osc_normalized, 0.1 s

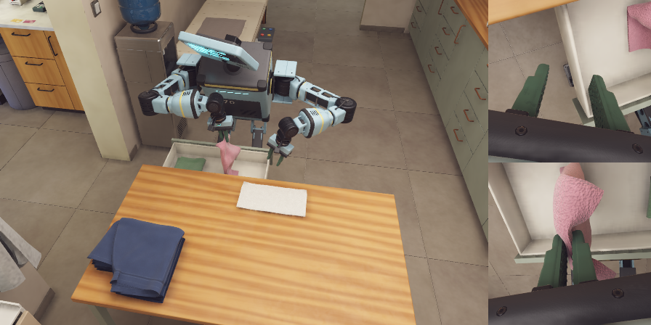R 406 8 934, -1 18 -98, 4 -98 -18, 8. L 434 247 865, 1 -25 -97, -44 -87 22, 45. Base. Camera 1671 326 2033, -71 -13 -69, -17 98 0

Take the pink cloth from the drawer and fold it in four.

[-0.001, -0.023, 0.069, -0.007, -0.004, 0.001, 0.93, 0.032, 0.055, 0.036, 0.032, 0.007, 0.048, 0.18, 0.000, 0.000, 0.000]
